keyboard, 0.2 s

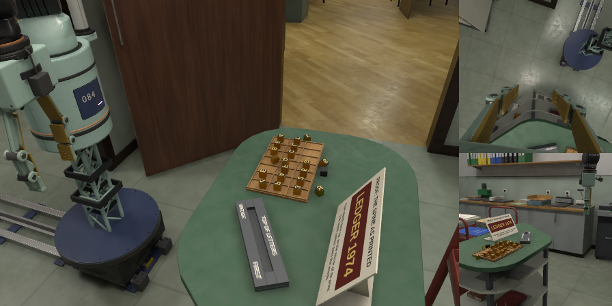R -398 415 582, -1 100 0, 20 1 98, 96. Camera 647, -3 57 82, 100 6 0

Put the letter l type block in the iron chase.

> d46 f9 w28 q6 x40
